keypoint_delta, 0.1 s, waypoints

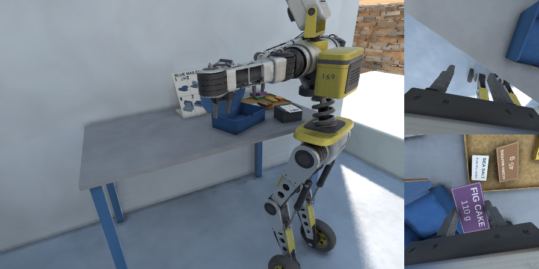R 312 444 1501, -3 100 -1, 87 3 49, 55. L 55 392 1054, -12 99 12, 73 0 69, 70. Base. Camera 575, -3 42 91, 100 8 0

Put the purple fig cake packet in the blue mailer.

R469494440520504514487498510 L500500499499500503499500503 B500500500
